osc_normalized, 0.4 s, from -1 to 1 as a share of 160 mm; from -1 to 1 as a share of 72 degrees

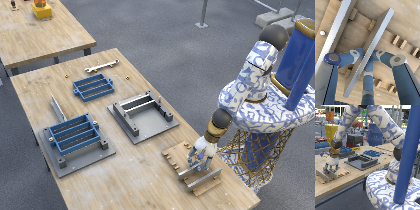R 482 258 40, 33 7 -94, 19 -98 0, 7, tips 0 -15 147, 7 6 145, -8 6 144. Base. Camera 935 849 1031, -30 -67 -68, -93 36 5

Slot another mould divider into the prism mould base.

[0.006, -0.015, 0.040, 0.000, 0.000, 0.000, 0.98, 0.000, 0.033, -0.021, -0.013, -0.028, -0.017, 0.013, -0.023, -0.015, 0.000, 0.000, 0.000]
